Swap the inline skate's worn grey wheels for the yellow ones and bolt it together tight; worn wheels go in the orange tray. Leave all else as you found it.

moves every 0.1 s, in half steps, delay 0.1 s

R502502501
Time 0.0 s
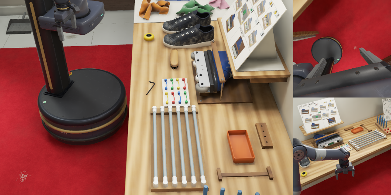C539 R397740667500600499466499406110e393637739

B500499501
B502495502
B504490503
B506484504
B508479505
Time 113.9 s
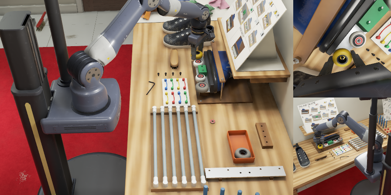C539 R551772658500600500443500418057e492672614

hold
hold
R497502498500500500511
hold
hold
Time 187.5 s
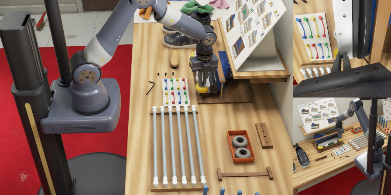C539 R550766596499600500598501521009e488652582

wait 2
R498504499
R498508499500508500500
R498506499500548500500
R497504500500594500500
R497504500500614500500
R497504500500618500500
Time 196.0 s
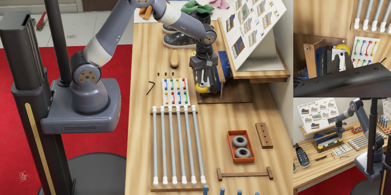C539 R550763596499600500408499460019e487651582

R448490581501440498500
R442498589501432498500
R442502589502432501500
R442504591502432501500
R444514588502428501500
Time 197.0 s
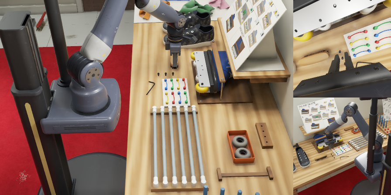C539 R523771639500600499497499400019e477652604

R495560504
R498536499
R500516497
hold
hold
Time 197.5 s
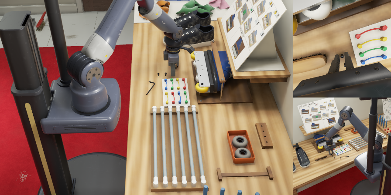C539 R521785642500600500499500400019e482659610

hold
hold
R498502499500500500482
hold
hold
hold
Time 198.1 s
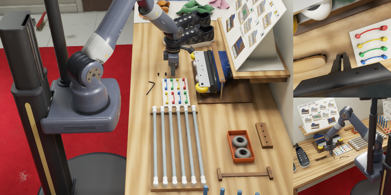C539 R521785642500600500498500400009e482659610

R500492500
R500476500
R500452497
R501428496
R508418489500498500500
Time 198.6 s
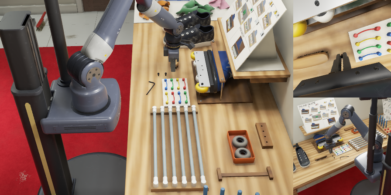C539 R522777641500600500498500400009e480656608

R518422479
R527438473500472500500
R534456468500430500500
R539474461500402500500
R546484455500392500500
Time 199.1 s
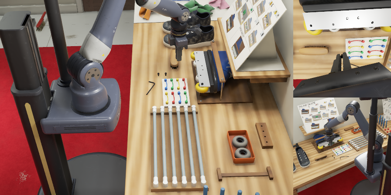C539 R529760635500600500534500406009e475648599

R550490450500390500500
R555496446500388500500
R557502443500390500500
R558504446501392498500
R546508455501410498500
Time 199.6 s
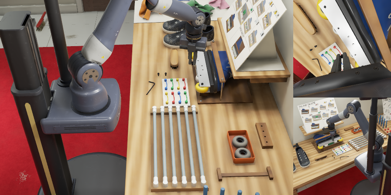C539 R543758621500600500598500481009e481650593

R528518469500440500500
R515526484498468499500
R506528492
R501520496501496498500
R498510499
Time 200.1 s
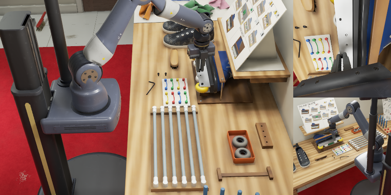C539 R550764615500600500598500521009e487654591

hold
hold
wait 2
R503500490
R506502479
R503504482
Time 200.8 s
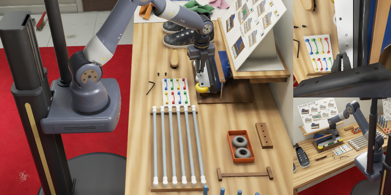C539 R550764615500600500598500521009e488654590

R500504490
R499504494
R500506497
R498506499
R498506499
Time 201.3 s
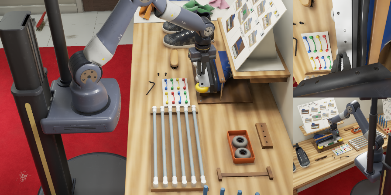C539 R551765612500600500598500521009e488654589

hold
R498502499
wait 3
R498504499
R498508499500510500500
R498506499500550500500
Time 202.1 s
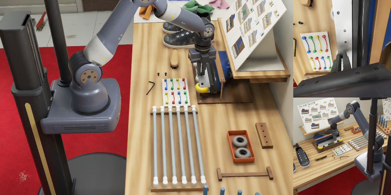C539 R551766612500600500598500521009e489655589

R498502499500594500500
R498502499500612500500
R498502499499618502500
R497502500499618502500
R497502500500620500500
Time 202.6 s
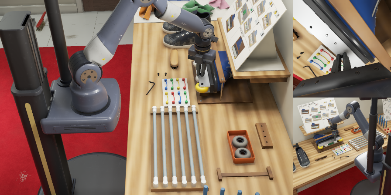C539 R550767612500600500583500444009e489655590

R497502500500616500500
R497502500500610500510
R499500502500568500504
hold
R488500503
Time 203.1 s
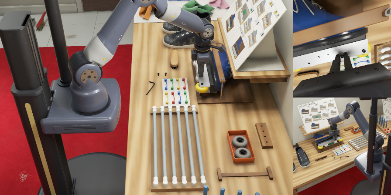C539 R550767613500600500500500400013e489655590

R477500508500500500500
R480500497
R495500486
R524500485
R542500494
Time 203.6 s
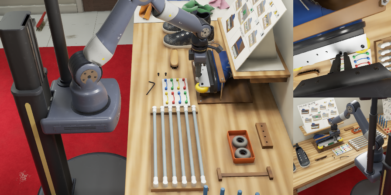C539 R547767612500600500499500400013e487654589

R535502503
R511502516
R476500515
R454500505
R454500495
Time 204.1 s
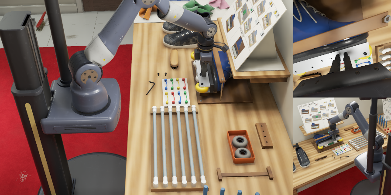C539 R553767613501600499499499400014e490656590

R485500484
R521502486
R544502495
R536502505
R511500516
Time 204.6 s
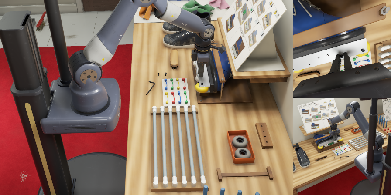C539 R552767612500600500499500400013e490656589

R475500514
R452500504
R452500494
R485500486
R521502486
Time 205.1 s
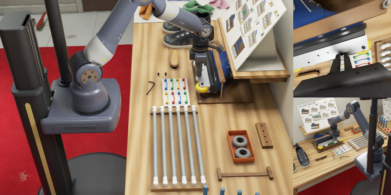C539 R548766613500600500499500400013e487654590

R542502494
R534502505
R511502516
R475500514
R454500505
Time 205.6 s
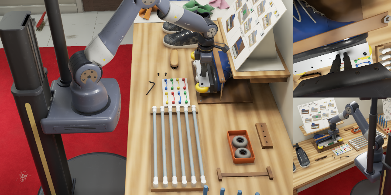C539 R554767613500600500499500400014e491657590

R454500495
R484500485
R519502484
R542502494
R536502505
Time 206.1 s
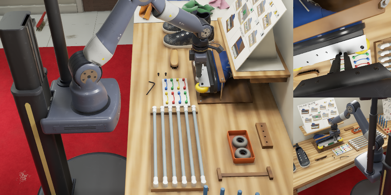C539 R549767612500600500499500400013e488654589

R511502516
R475500514
R454500505
R455502497
R484500485
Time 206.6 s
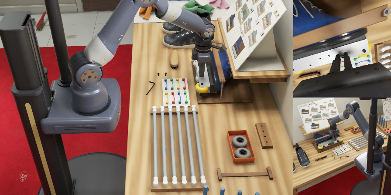C539 R550767613500600499499499400014e489655590

R521500486
R544500495
R536502505
R512502514
R488502509
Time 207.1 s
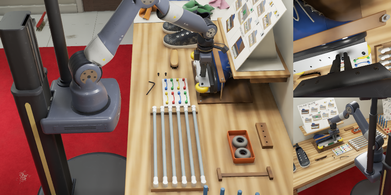C539 R553767612499600500499500400013e491657590

R475500497
R474500495
R487500498
hold
hold
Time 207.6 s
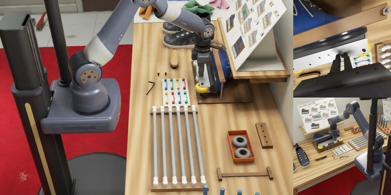C539 R550767613500600500499500400013e489655590

R498502499500500500488
hold
hold
hold
R499500502501524498500
R499500502501570498500
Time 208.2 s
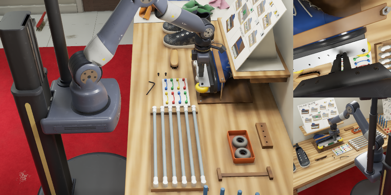C539 R550767612500600500497500400009e489655590

R499500502500584500500
R498500499500478500500
hold
hold
hold
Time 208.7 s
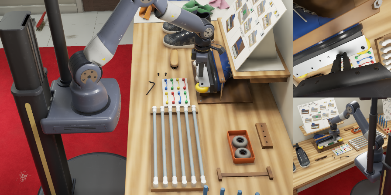C539 R550767612500600500486500401009e489655590

hold
R498500499500546500500
R498500499500592500500
R498500499500608500500
R498500499500604500510
R500500500500566497500
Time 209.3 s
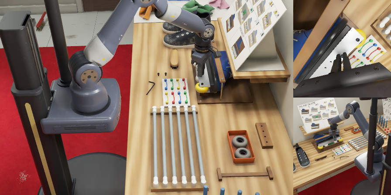C539 R550767612500600500437500422009e489655590

hold
R498502499500504500500
R497500498
R496484499
R492470504500496500500
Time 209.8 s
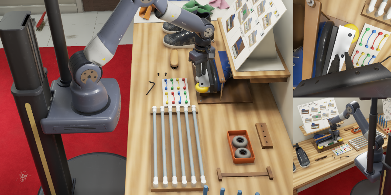C539 R550767612500600500417500444019e489655590

R472470521500480500500
R447478538500460500500
R429488552501448498500
R421496559502442501500
R420502560502440501500
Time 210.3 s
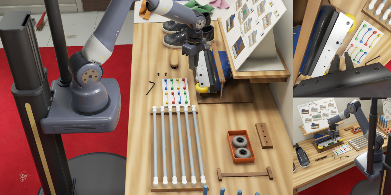C539 R540760620501600500434500425019e481649592

R420508560502438501500
R424520558500434500500
R428538554500432500500
R442560541502454501500
R457578531502480501500
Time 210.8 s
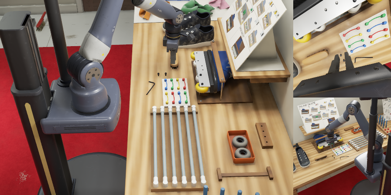C539 R519765637501600500490500401019e472647600

R474580518
R487570508
R497550500
R498532499
R498516499
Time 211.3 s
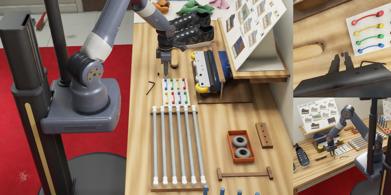C539 R513783642500600500499500400019e477656610

hold
hold
R501500498
hold
hold
hold
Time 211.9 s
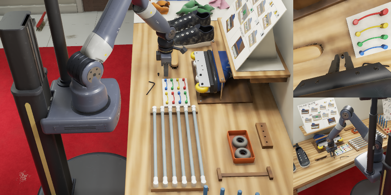C539 R513785642500600500499500400019e478657611

R500500497
R499500494
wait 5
R498502499500500500481
hold
hold
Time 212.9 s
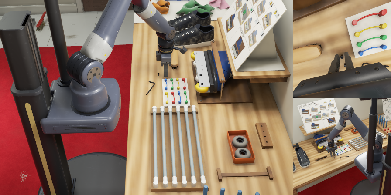C539 R513785641500600500499500400018e478657610

hold
hold
hold
R500492497
R500476497
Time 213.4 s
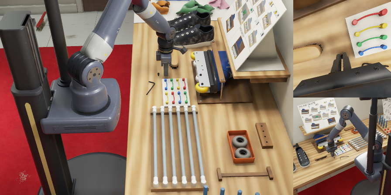C539 R513785641500600500499500400009e478657610

R501452498
R501430498
R510418500
R524420501
R539436501500474500500
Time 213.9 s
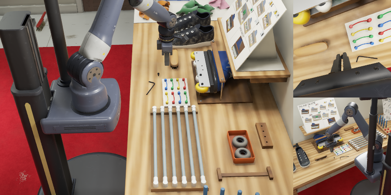C539 R515768642501600501499501400009e472649604

R546456502500430500500
R550474503500400500500
R558484503500390500500
R568492503500388500500
R575498503500390500500
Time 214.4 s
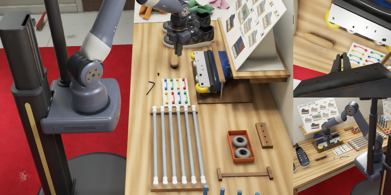C539 R529758643500600500569500427009e474649601

R575502503501392498500
R572504504501392498500
R559508504501410498500
R540518503501440498500
R522526501501468498500
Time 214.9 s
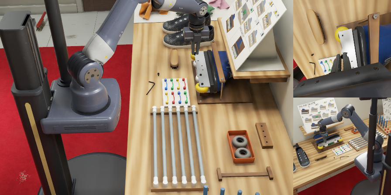C539 R548759644500600500599500511009e486658604

R508526499500488500500
R501522498
hold
hold
hold
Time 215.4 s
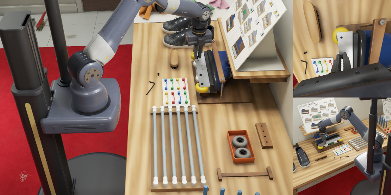C539 R550764644500600500598500521009e489662605

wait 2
R500502490
R503502482
R502502484
R500504493
R500504497
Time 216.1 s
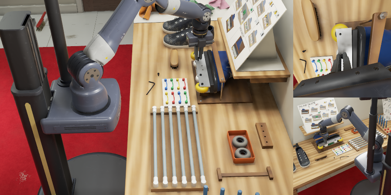C539 R551765642500600500598500520009e490662604

R500506497
R497506498
R498506499
hold
hold
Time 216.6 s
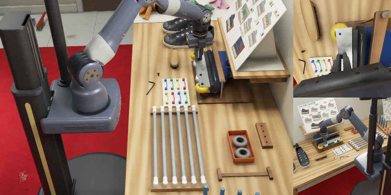C539 R551766642500600500598500520009e490662604

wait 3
R497504498
R497508498501508498500
R498506499500550500500
R500504497500594500500
R500504497500614500500
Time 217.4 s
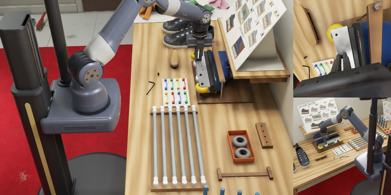C539 R551767642500600500600500494009e490663604

R500504497500616500500
R498504499499618502500
R498504499499618502500
R498504499500618500500
R498504499500610500510
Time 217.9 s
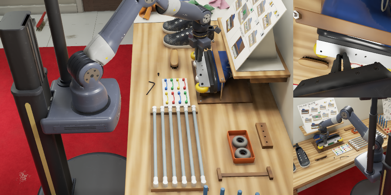C539 R551767641500600500540500408009e490663604

R498502499500568500504
R496500499500526500500
R485498504
R477500508
R481500496
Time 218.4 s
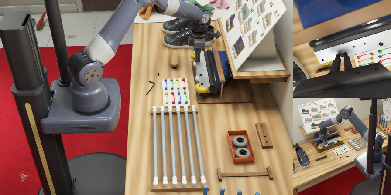C539 R549767642500600500498500400014e490662605

R494500485
R522500484
R543500492
R538502503
R511502516
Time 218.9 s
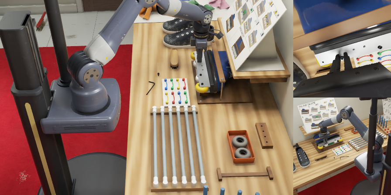C539 R553767641500600501499501400013e491663604

R476500515
R454500505
R456500495
R485500484
R520500483
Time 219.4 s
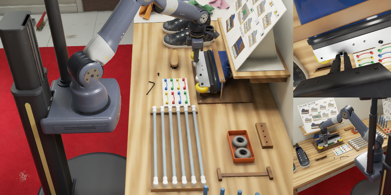C539 R548767641500600500499500400013e489661604

R543500492
R536502505
R509502514
R476500515
R454500505
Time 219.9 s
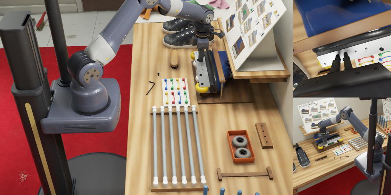C539 R554767642500600500499500400014e492665605

R456500495
R485500484
R520500483
R543500492
R536502505
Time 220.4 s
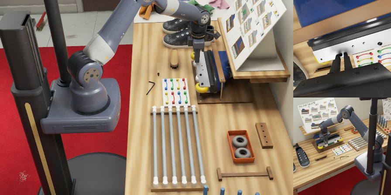C539 R550767641500600501499501400014e489662604

R511502516
R476500515
R454500505
R458500496
R486500485
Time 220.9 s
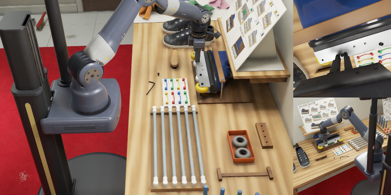C539 R548767642500600500499500400013e490662605

R520500483
R543500492
R534502505
R509502514
R475500514
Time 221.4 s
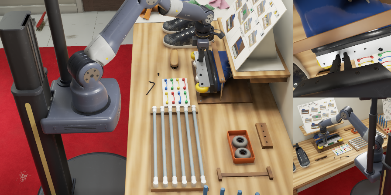C539 R554767642500600501499501400013e492664604

R454500505
R458500496
R485500484
R520500483
R543500492
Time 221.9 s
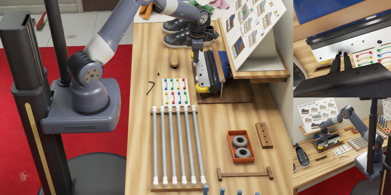C539 R548767641500600501499501400014e489661604

R535502503
R512502514
R488500509
R476502495
R476502495
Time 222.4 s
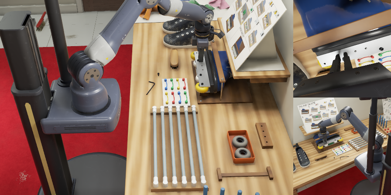C539 R553767642500600500499500400013e492664605

hold
hold
hold
R498500499500500500487
hold
hold
